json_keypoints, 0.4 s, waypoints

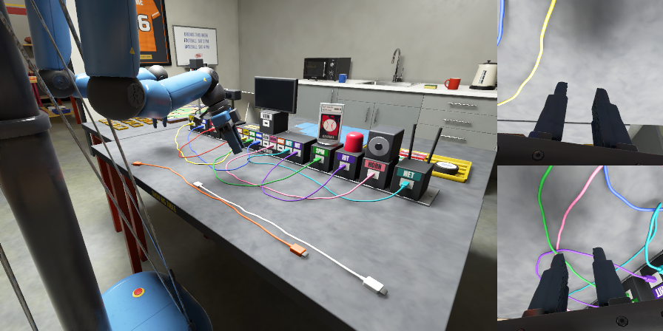R 379 -188 111, 25 -33 -91, 81 58 1, 30. L 364 301 110, 10 39 -92, -97 24 0, 30. Base. Camera -149 -762 377, 65 65 -39, 70 -71 -1
{"right": {"points": [349.7, -148.0, 219.9, 358.8, -202.3, 110.3, 399.6, -173.0, 110.7]}, "left": {"points": [352.2, 253.9, 219.9, 339.5, 306.6, 109.9, 388.3, 294.5, 109.9]}, "base": [0.0, 0.0, 0.000]}

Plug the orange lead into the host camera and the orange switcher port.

{"right": {"points": [308.0, -220.9, 212.4, 298.9, -276.2, 103.4, 347.2, -262.1, 103.8]}, "left": {"points": [316.6, 273.1, 212.8, 282.1, 317.1, 103.6, 331.5, 326.2, 103.3]}, "base": [0.1, 0.0, 0.000]}
